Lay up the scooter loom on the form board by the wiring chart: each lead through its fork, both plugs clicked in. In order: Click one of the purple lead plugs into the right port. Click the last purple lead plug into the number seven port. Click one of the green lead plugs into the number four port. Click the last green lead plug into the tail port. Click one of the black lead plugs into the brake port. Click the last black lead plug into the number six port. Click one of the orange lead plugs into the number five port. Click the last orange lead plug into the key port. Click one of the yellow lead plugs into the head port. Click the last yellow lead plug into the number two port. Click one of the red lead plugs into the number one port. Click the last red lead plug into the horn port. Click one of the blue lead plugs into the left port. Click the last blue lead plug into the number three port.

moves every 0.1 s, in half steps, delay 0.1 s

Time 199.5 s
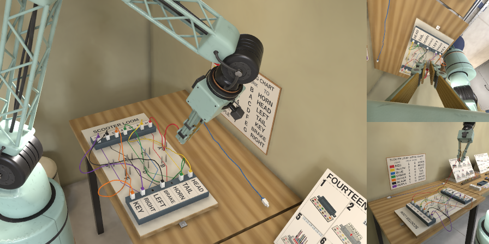C536 R507671468465589530435500424012e432541456

R497512503
R495512503500498498500
R497512503
R497510503
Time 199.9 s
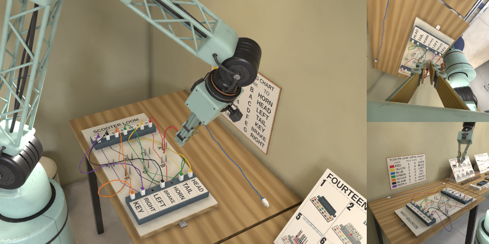C536 R506673468465589529437501423012e433542456

R498508502498498500500
hold
hold
hold
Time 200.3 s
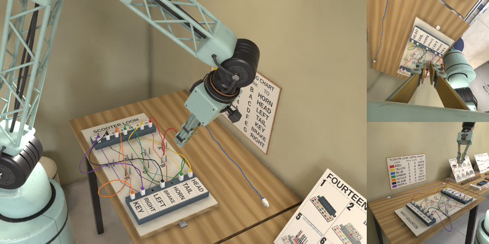C536 R506674469465589528437500422012e433542457

hold
R497504507
R497512513
R495520522500502500500
R494526528
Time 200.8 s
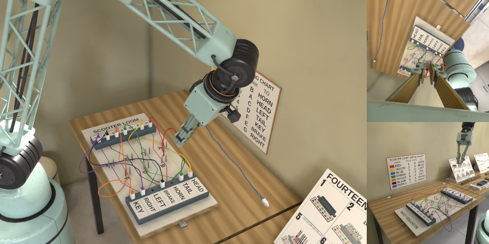C536 R505675470465589528437500422012e433542457

R492532537
R489538543
R487542544502498498500
R486544540502494498500
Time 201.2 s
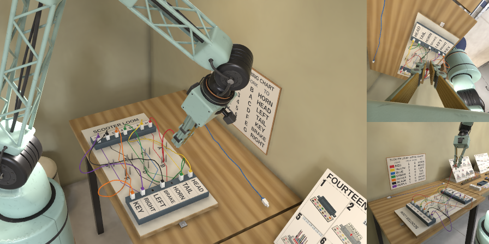C536 R503682478464589528437499423012e435542460

R487544534501488496500
R490544527499482496500
R489544517499478496500
R490548508499476496500
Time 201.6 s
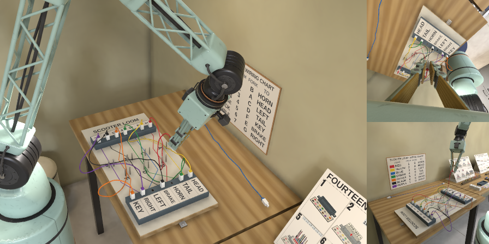C536 R501692485463590525444500417012e438544463

R488558501502480498500
R491568498502488502500
R494572493503498505500
R498572490504508507500
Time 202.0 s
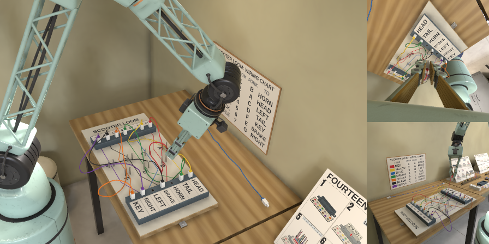C536 R498704486460589520456501410012e446547466

R502568489506520509500
R506562489508528508500
R508552490508534507500
R508542492508536507500
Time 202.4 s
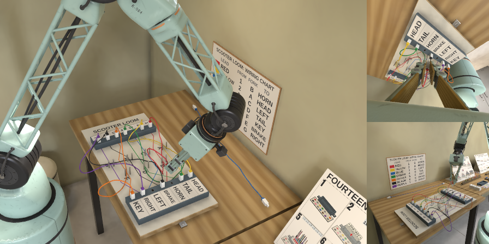C536 R499719484456585529446501416012e461555461

R511534495508536507500
R512532497510534508500
R507528503510532508500
R503526505510530506500
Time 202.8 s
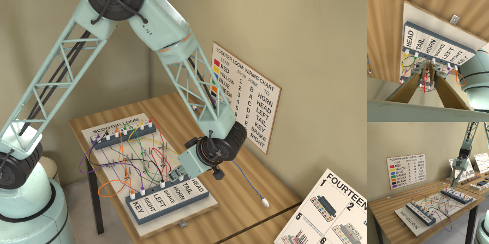C536 R501727483460580545426501432012e469561453

R500522508507526505500
R500518508505520505500
R498512511505514503500
R498508509502508502500
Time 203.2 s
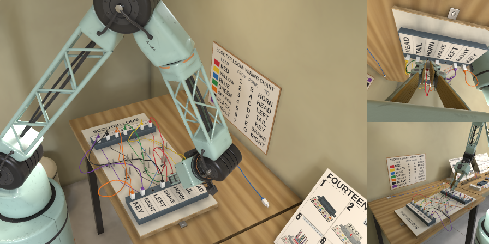C536 R501732485466575556415500448012e474565447

R497504505502504502500
hold
hold
hold
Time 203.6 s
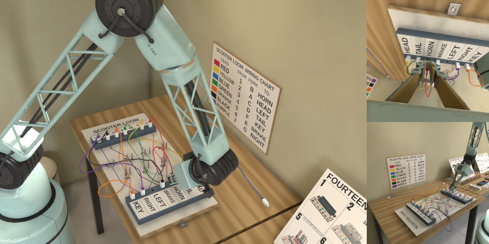C536 R501733486467574559413500451012e475565446

R498504502
R499506504
R499506504
R498506502
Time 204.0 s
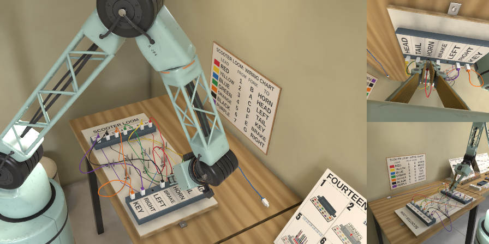C536 R500733486467574559413500451012e475566446

R498506502
R500506500
R500508500
R500512500
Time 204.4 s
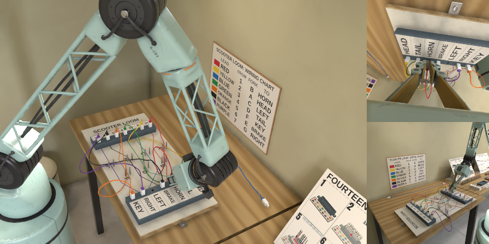C536 R500735487467574559413500451012e476567446

R500516500
R500518500
R500518500
R500518502
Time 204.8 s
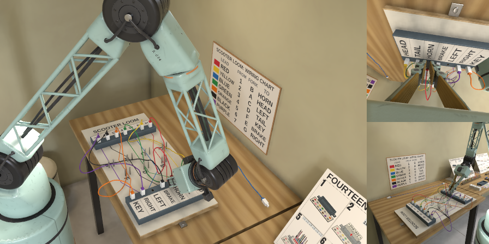C536 R500737486467573559413500451012e478568445

R500512502
R500512502
hold
hold
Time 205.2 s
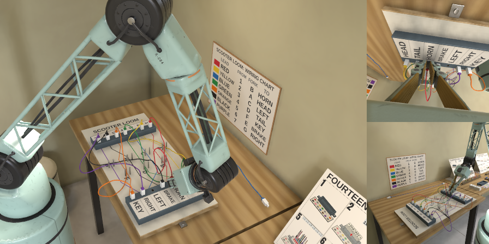C536 R500738486466573560413500451012e480569444

R500508502
R500504502
R500500502
R500498502
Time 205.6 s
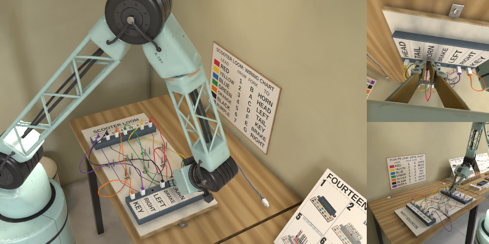C536 R500738486466573559413500451012e479569445

hold
hold
R500500500500500500512
hold
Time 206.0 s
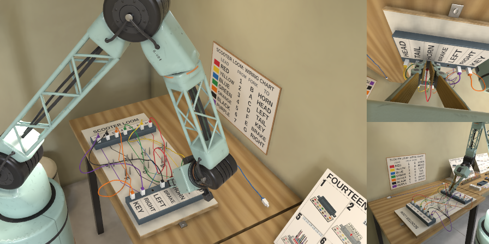C536 R500738486467574558413500451012e478568446

hold
hold
R500500500
hold
R503494497
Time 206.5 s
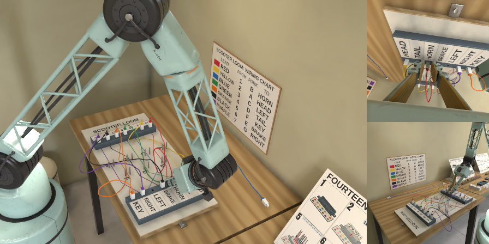C536 R500737487467574558413500451024e478568446

R506484490
R508470482
R512454479
R510452481498500500500
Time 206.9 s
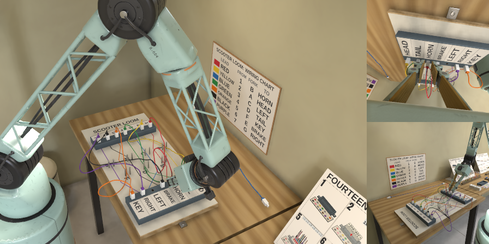C536 R502733484467574558413500451024e476566445

R506462489494500499500
R503470497491500496500
R500468500487500495500
R504458501482500492500
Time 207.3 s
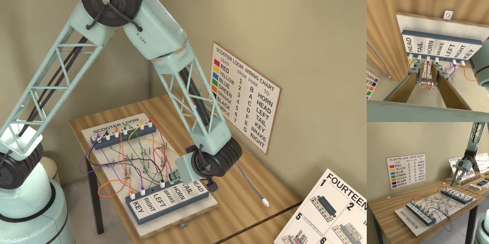C536 R503725482469578555413500451024e468560446

R513444501475500489500
R527442500469500488500
R543450501466500487500
R566468502466500485500
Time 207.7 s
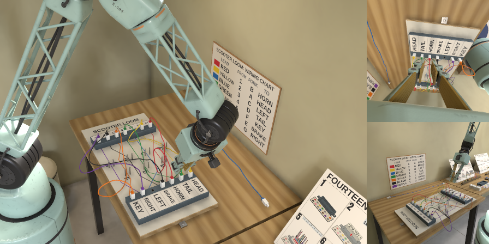C536 R507714482476589539412497452024e452550455

R584484502464502483500
R598500501464502483500
R604508500465502481500
R608512499465502479500
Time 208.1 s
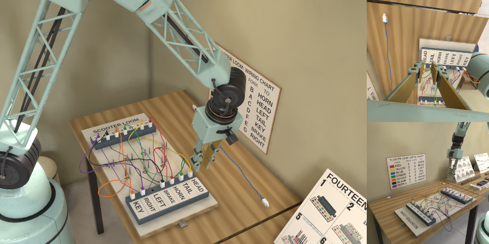C536 R525711482486598515411494454024e448548465

R609512501465502479500
R611512502463500480500
R609514501462500478500
R605518502462502476500
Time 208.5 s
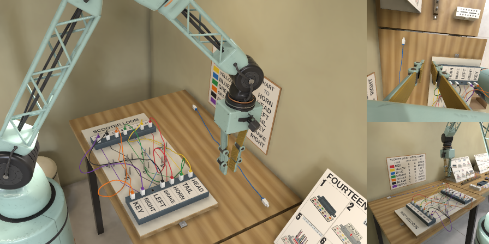C536 R548713482498600491410494456024e457553474

R597524501464502475500
R588534501464500477503
R578546501462500478500
R566556504462500476500
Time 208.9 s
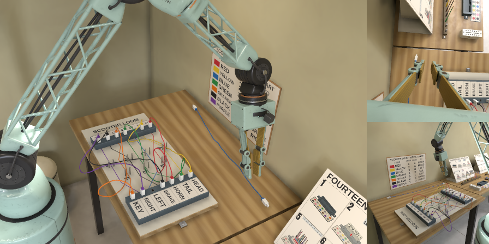C536 R567718482510594467409495459025e469562486

R555566506464500475500
R543566507467498479500
R530562506471498482500
R517550504478498484500
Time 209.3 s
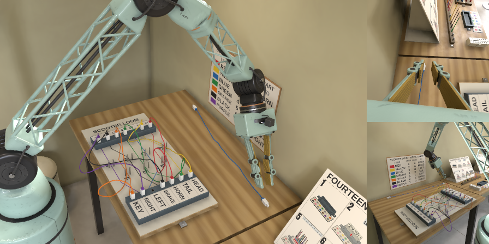C536 R578731483521582446408498460027e482575499

R509536504487498488500
R502522502492498493500
hold
hold
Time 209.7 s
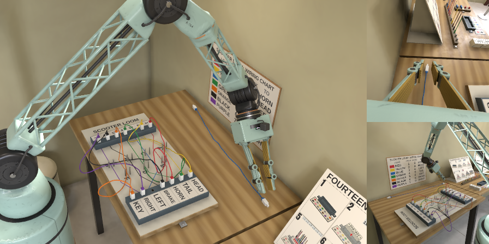C536 R580737484526575440408500460027e487583507

hold
hold
R502508500496500499500
R502518500491502496500
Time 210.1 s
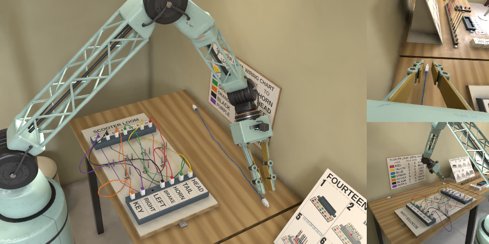C536 R580737484527575439408500460027e487583507

R502528500487504495500
R500532498484504493500
R500534498
R500530498493502497500
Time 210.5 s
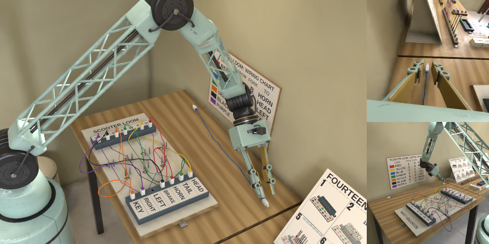C536 R580743484528568433408500462027e491589512

R500524500
R500522502
R498512500
R500506500
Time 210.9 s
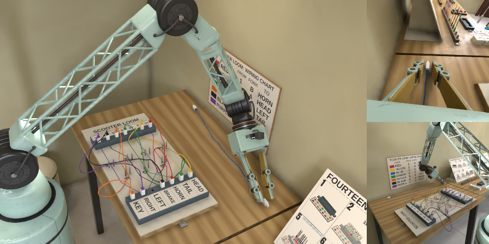C536 R580748483528567431407500463027e495594515

hold
R500500500500500500473
hold
hold
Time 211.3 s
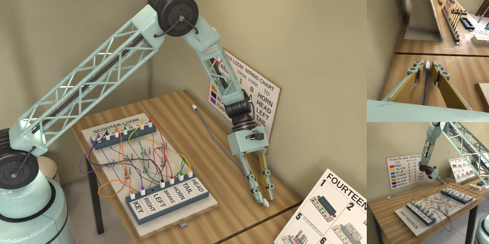C536 R580749483528567431407500463025e495595515

hold
hold
hold
R500498500
R498490502504498501500
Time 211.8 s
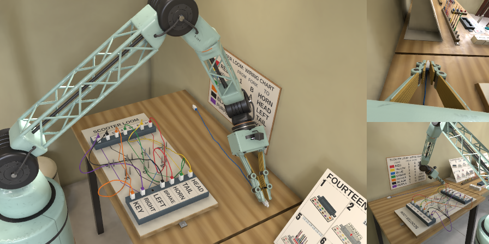C536 R580749483528567431407500463012e495595515

R495476507509498504500
R487458513519500510500
R475444518526500515500
R456438524531500520500
